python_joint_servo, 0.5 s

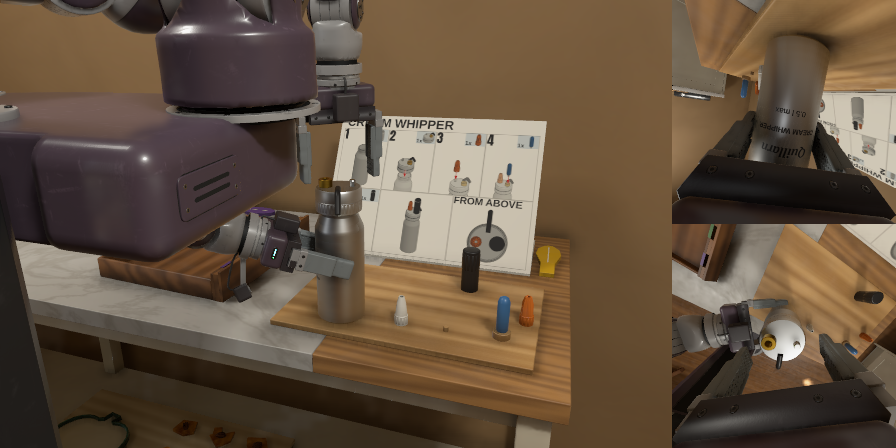R joints -7 18 35 106 0 21 149, 388 -152 249, 1 0 -100, 62 -79 1, 94. L joints -35 81 19 95 -24 -84 -6, 390 -147 108, 47 -81 -34, 86 50 0, 76. Torso joints 868. Base. Camera -362 -435 447, 88 34 -33, 35 -94 -2
right.servo_j([-0.115, 0.308, 0.602, 1.859, -0.008, 0.360, 2.600])
right.gripper.move(0.094)
left.servo_j([-0.603, 1.418, 0.326, 1.659, -0.416, -1.468, -0.110])
left.gripper.move(0.076)
torso.move(0.868)
base.move(0.000, 0.000, 0.000)

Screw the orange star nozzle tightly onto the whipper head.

right.servo_j([0.141, 0.330, 0.616, 1.849, 0.022, 0.343, 1.634])
right.gripper.move(0.080)
left.servo_j([-0.602, 1.419, 0.326, 1.659, -0.417, -1.469, -0.109])
left.gripper.move(0.066)
